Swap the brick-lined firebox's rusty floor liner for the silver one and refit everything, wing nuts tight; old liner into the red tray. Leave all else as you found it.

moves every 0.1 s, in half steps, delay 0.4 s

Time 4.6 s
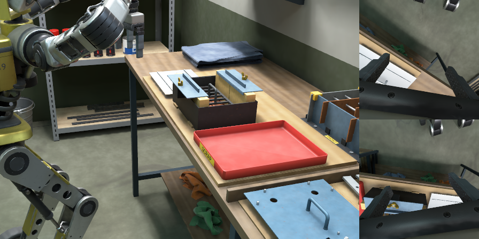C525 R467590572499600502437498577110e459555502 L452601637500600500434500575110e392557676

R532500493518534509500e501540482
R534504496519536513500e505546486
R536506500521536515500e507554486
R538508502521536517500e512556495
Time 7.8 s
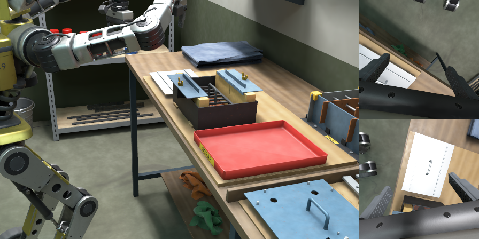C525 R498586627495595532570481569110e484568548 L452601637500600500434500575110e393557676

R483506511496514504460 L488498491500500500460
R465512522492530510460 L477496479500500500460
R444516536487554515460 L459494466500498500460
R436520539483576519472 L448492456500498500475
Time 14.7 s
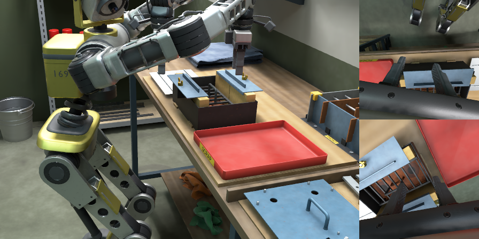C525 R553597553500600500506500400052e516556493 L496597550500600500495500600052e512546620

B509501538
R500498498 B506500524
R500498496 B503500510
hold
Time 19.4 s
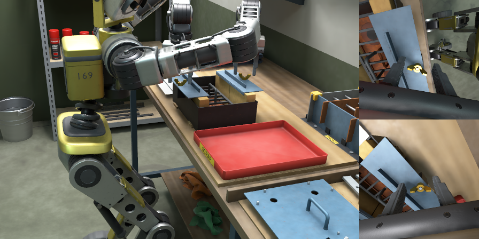C525 R565612589500600500599500487053e547567520 L508612563500600500401500511053e502541633

hold
R485500475500498500500 L515500525500498500500
R474500451500496500500 L524500549500496500500
R497498442500494500500 L503500558500494500500
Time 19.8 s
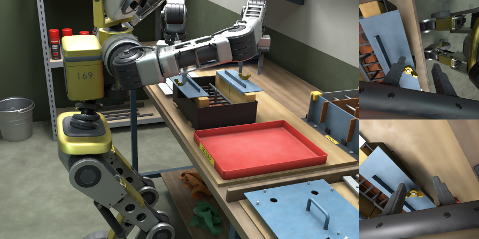C525 R569612590500600500599500487053e547567522 L504612562500600500401500511053e501540632

R526500449500494500500e496498456 L474500551
R551500476500494500500 L451500524500496500500
R558500507 L442500491502494500500
R542500538500496500500 L456500462502494502500e494478452
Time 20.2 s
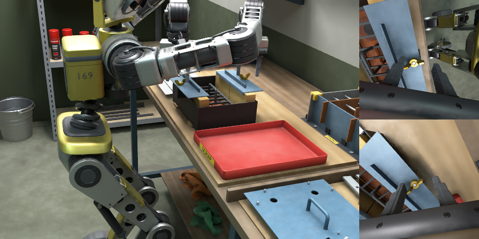C525 R567612582500600500599500490053e547568513 L506612570500600500400500509053e500541640

R516500557500494500500 L481500441500494502500
R481498557500494498500 L518498445
R456498540500494498500 L546498462500496500500
R444500506500494500500 L558500495500494500500
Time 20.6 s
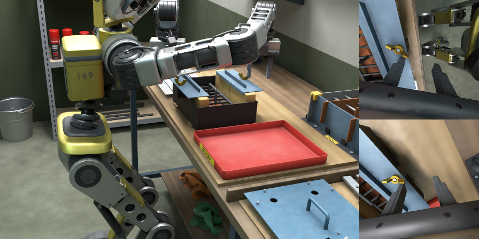C525 R576612582499600500600501493053e548568517 L496612570500600501400500505053e497537639

R447500476 L553500524
R474500451500496500500 L526500551498496498500
R506500444500494500500 L493500558500494498500
R538500458500494502500 L462500540500494500500
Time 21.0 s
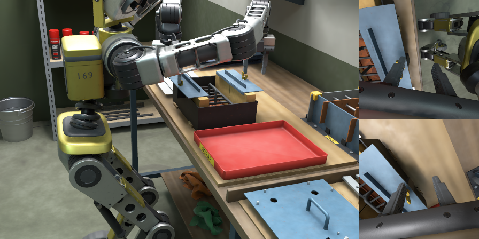C525 R571611590500600500600500498052e547567523 L502611562500600501400500502052e499538632

R557500484500494502500 L445500514500496500500
R553500520 L447500480500496500500e487476473
R536500546500496498500 L462498452502494500500e494478446
R501500558500494498500 L497498442500494502500e507494438
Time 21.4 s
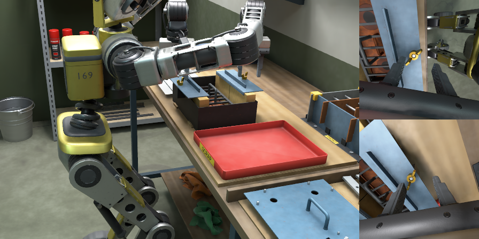C525 R569611580500600500600500502053e547568512 L503611572500600500400500497053e498538642

R472500553500494498500 L528500447498496502500
R449498528500496500500 L551500474498496500500
R442498495500496500500 L558500505500496500500
R458498464502494500500 L544500536500496500500
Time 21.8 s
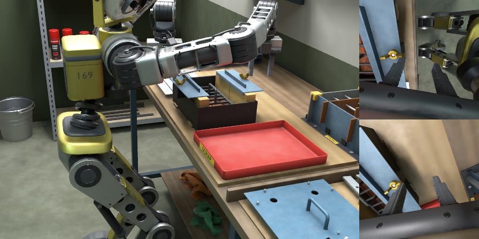C525 R577611585500600500600500505053e548568519 L496611566501600501400501494053e496535637

R482500445 L518500557500494498500
R518500447500496502500 L482500553500494498500
R546500464498494502500 L452498534500494500500
R558500499498494500500 L444498500
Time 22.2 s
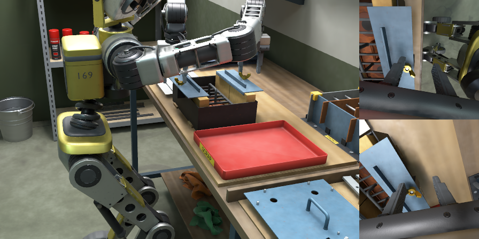C525 R567611589501600500600499509052e547567522 L505611563499600500400499491052e499537632

R551500530500494500500 L451500470500496500500
R524500553 L474500447500494500500e499486442
R491500560500496498500 L507500440e505496438
R460498544500494498500 L538500456500496500500
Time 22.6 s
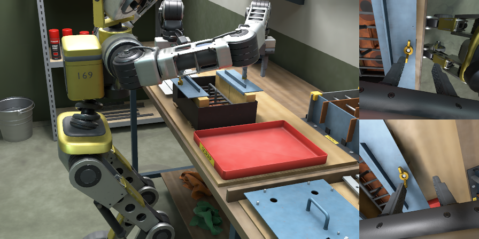C525 R574611581500600500599500513053e548568514 L499611571500600500401500486053e496536641

R443498518500494500500 L557500484500494502500
R447500482500496500500 L553500520
R464500456500496500500 L538500546498496498500
R498500444500494502500e498496444 L504500556500494498500
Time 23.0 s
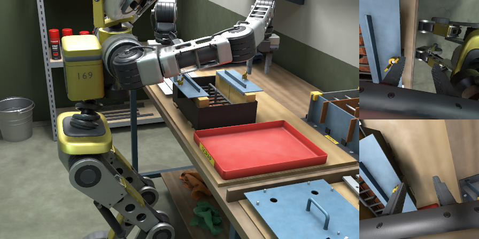C525 R575611590500600500599500517052e548568524 L498611561500600500401500483052e496534631

R530500449500494502500 L472500551
R551500476500496500500 L449500522502496500500
R558500511500496500500 L442500489500494500500
R540500542500494500500 L460500458500494500500
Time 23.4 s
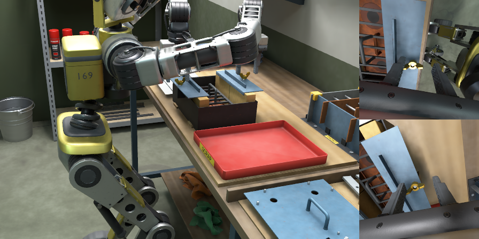C525 R566611586501600500598499521052e548568518 L507611566500600499402500479053e498537634

R513500559500494500500 L487498441500494500500
R478500555500494498500 L520498445e510500446
R452500538500496498500 L548500464498496500500e513508467
R444498504500496500500 L558500499498496500500
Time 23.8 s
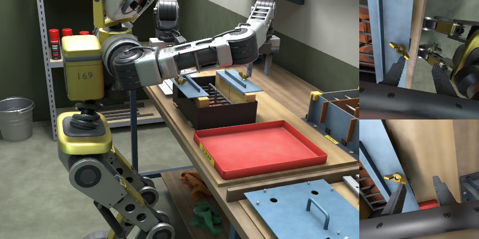C525 R576611583499600500597501524053e548568516 L497611569500600500403500475053e494534638

R447498476500496500500 L553500524500496500500
R459498474 L541500524
R470500489500498500494 L530500511500498500494
R491500484 L509500516
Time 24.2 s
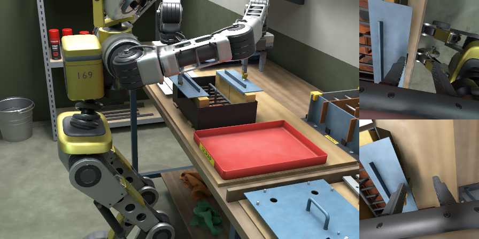C525 R569611592500600500596500529052e547567524 L504611560500600500404500471053e497534629

R507500472 L495500528
R509500478 L491500522
hold
hold
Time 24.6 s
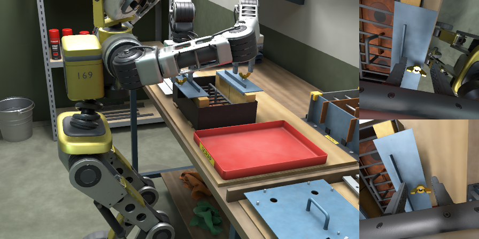C525 R562611588500600500595500530047e547567519 L510611564500600500405500470047e498536632

hold
hold
hold
R500502498500520500500 L500502500500518500500
R502504498500536500460 L500504500500532500460
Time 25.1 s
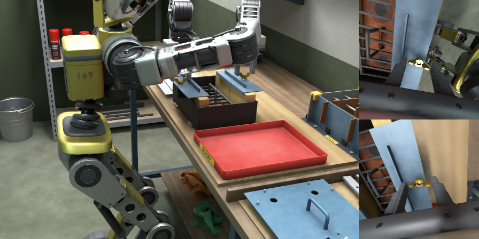C525 R564611585500600500595500530047e547567515 L509611567500600500405500470047e497536636

R502504498502528500460 L500504502500524500460
R500502500502510500460 L500502500500510500460
R500502500500500500490
R500502500500494500490 L500502500500496500500
R500502500500472500490 L500502500500472500500
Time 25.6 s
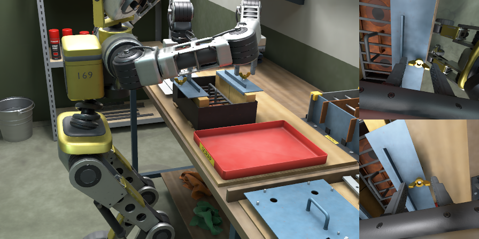C525 R564611584500600500598500517045e547567515 L509611567500600500402500481041e499537636

R500500500500454500500 L500500500500452500500
R500498500500464500500 L500496500500462500500
R500494500 L500494500
R500492500 L500494500
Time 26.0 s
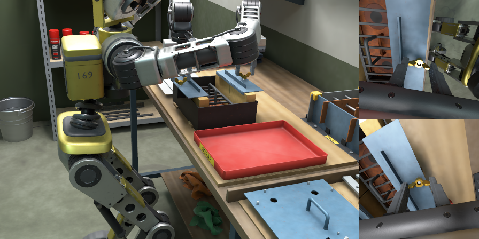C525 R564611584500600500599500517041e548568515 L509611567500600500402500482041e498537636

hold
hold
hold
R500492500 L502480506e488490507
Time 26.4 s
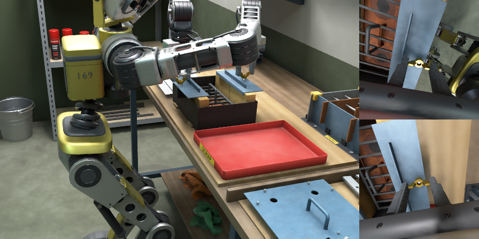C525 R564611584500600500593500537040e548568515 L509610567500600500408500462041e497535635

R502484500 L507462516
R510484504 L522466543
R520490507 L537484570500502500500
R536496512498502500500 L548496590
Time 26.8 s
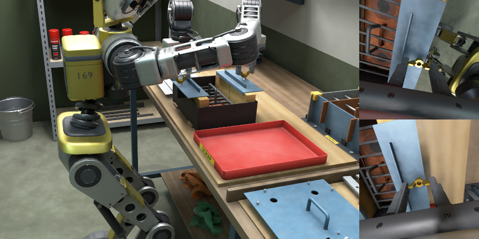C525 R564610584500600500593500536040e547568515 L509609568500600500407500462041e496534636

R545498514498506500500 L552498598500504500500
R553502516500508500500 L552500600500504500500
R555506516500508500500 L552500598500504500500
R551516516500506498500 L552500598502504500500e477524559
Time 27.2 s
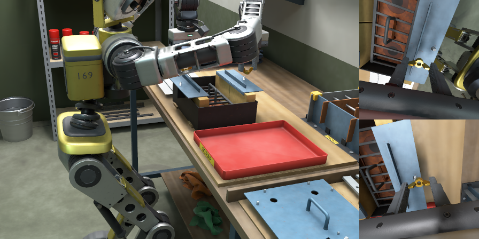C525 R567607585500600501593500536040e547567516 L515604578500600500407500463041e494535644

R545528514500504498500 L552500598502506500500e478522551
R534542511 L552500598
R522552507 L552502598500504500500
R510558504 L552510598500504500500
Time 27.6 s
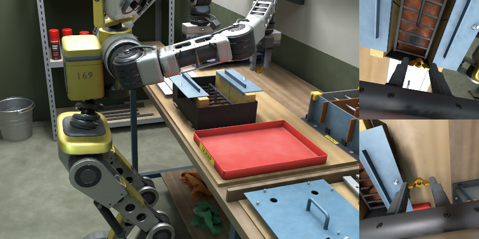C525 R579608589500600500595500531040e547568526 L527604602500600499406500466041e490542664

R502560500 L550522594502504498500
R500562498 L544544584
R500560500 L539566574
R500558502 L528586553500500500500e505538518
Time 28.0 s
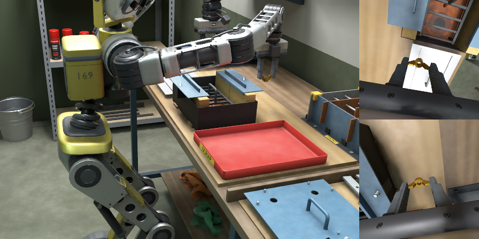C525 R584619591500600500595500530040e548573529 L538605623499600499405499469041e486549673

R500554500 L517600533e509538512
R498542498 L509604514e514540509
R498532500 L504598504e516542507
R500522500 L500572500e512528503
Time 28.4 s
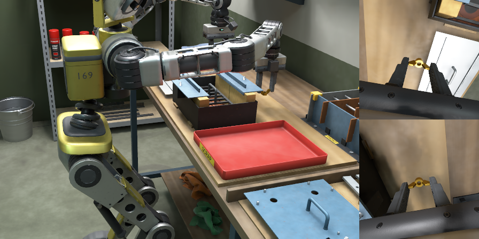C525 R584630591500600500595500530040e549578528 L546615638500600500405500470041e486555678

R500516500 L498544498
R500508500 L498520498
hold
hold
